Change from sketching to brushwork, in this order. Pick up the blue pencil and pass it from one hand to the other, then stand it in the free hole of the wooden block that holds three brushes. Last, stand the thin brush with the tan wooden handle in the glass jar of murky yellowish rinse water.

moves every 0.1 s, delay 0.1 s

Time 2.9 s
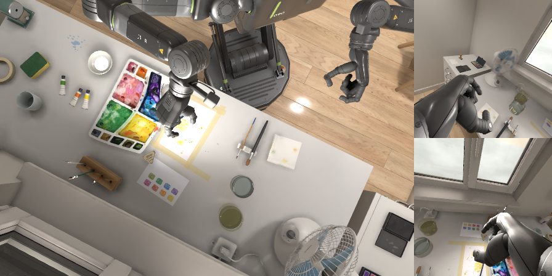C585 R480700270521596479421504439037t515511624i515583625m506544574r490540566l478539559e433669348 L592706297442563448435502576019t517478607i517432608m506456574r490460566l478461560e678698346

R480540493514502512500 Lt500497500i500501499
R479539496514501512500 Lt500498498i501507497m500500498r500499498l501500499
R478539499514501512500 Lt500503500i500502500m501500500r500499500l501500500
R477538502514501512500 Lt501498500m500500501
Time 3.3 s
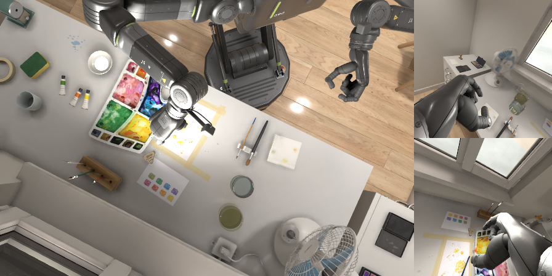C585 R471717268505600498419502441044t515506624i515587625m506544575r490540566l478539560e435667343 L592706297442563448435502576012t517474606i518437607m506457573r490460565l479461559e678698346

R476537504514501512500 Lt501497500r500500501
R477537507514500512500 Li500501500
R479538511513499511500 Lt501492497i502509496m500500498r500500498l500500498
R487541517510499509500 Lt500499501i500499500m500500499r501500500l499500500
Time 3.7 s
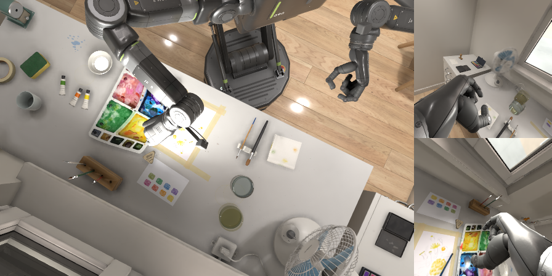C585 R459736272485596522419501442044t515506624i515587625m506544575r490540566l478539560e437668335 L592706297442563448435502576008t518470605i518438607m506457574r490460566l479461559e678698346

R498543522506500506500 L501499501t500500501i500498501m500499500r500500501l500500501
R508543524503500503500e499516489 Li499495502m500500501r500500501l500500501
R513542525
R516542526
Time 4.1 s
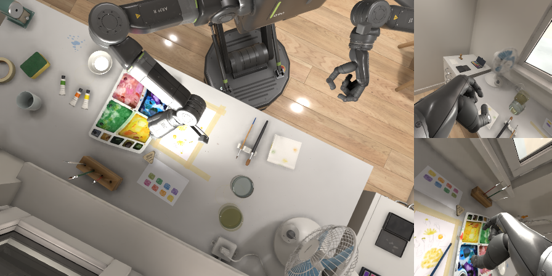C585 R460755282480594528419500441044t515506624i515587625m506544575r490540566l478539560e437675331 L592706297442563448435502576009t518470606i518436608m506456574r490460566l479461560e678697346

R516541525500500500500
R514537523e497535493
R512532520e505513486
R511526517e513492477
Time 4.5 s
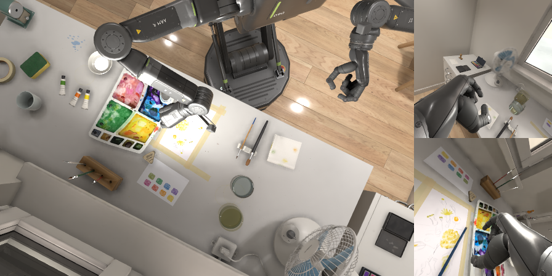C585 R466772292480594527419500441044t515506624i515587625m506544575r490540566l478539560e436688327 L592706297442563448435502576009t518470606i518436608m506457574r490460566l478461560e678698346

R510522514e517490474
R508516510e512494481
R504509506
hold
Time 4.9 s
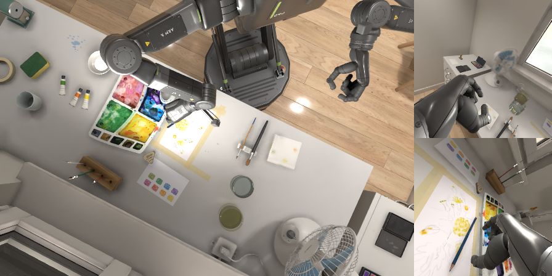C585 R469779296479594528419500441044t515506624i515587625m506544575r490540566l478539560e441685318 L592706297442563448435502576009t518470606i518436608m506457574r490460566l478461560e678698346

hold
hold
hold
hold
R501498501 L502499501
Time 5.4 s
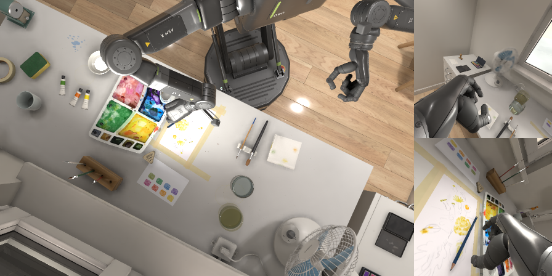C585 R469779296480594528419500441044t515506624i515587625m506544575r490540566l478539560e441685318 L592706297442563448435502576009t518470606i518436608m506457574r490460566l478461560e678697346

R501497501 L502498501
R501498501
hold
hold
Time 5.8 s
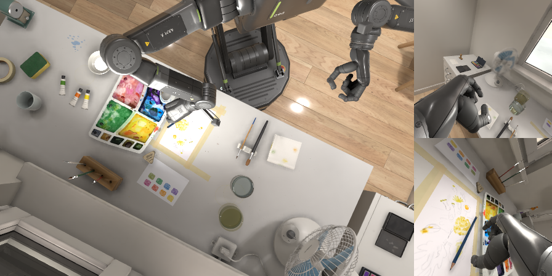C585 R469779296480594528419500441044t515506624i515587625m506544575r490540566l478539560e441685319 L592705297442563448435502576009t518470606i518436608m506457574r490460566l478461560e679697347

R502504499500499500500
R503509497500498500500
R504510495500498500500
R505509494500498500500
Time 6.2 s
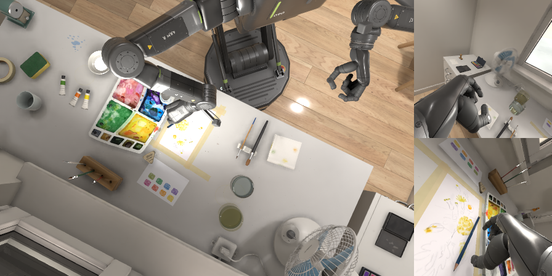C585 R470782295479594528420500440044t515506624i515587625m506544575r490540566l478539560e443685316 L592705297442563448435502576009t518470606i518436608m506457574r490460566l478461560e679697347

R507505494499497499500
R509501493498495498500
R509499493497493497500
R509499493496492497500
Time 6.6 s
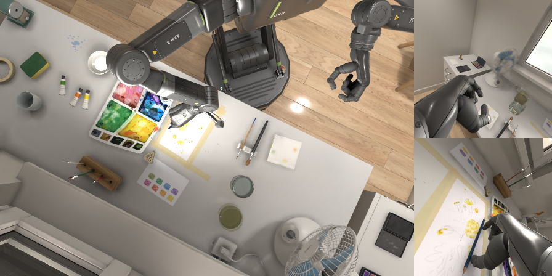C585 R473784292480595524425501434044t515506624i515587625m506544575r490540566l478539560e446684312 L592705297442563448435502576009t518470606i518436608m506457574r490460566l478461560e679697347

R506499497497495498500
R502499500499498499500
hold
hold
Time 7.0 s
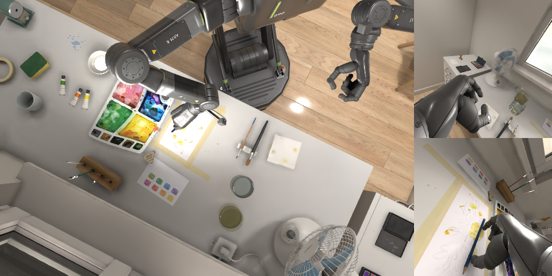C585 R474784290481596520428500430044t515506624i515587625m506544575r490540566l478539560e446684312 L592705297442563448435502576009t518470606i518436608m506457574r490460566l478461560e679697347

R501498501
hold
hold
R505499497499495499500
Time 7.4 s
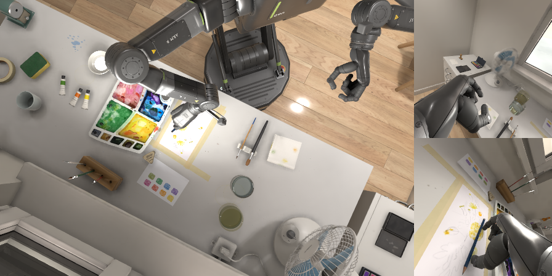C585 R474784290481596520428500430044t515506624i515587625m506544575r490540566l478539560e445684312 L592705297442563448435502576009t518470606i518436608m506457574r490460566l478461560e679697347

R510500494498491498500 L500500500500501500500
R514500493498487497500 L496504498501504497500
R517499492498485497500 L491509495503507494500
R518498492497484496500 L486513492504510492500
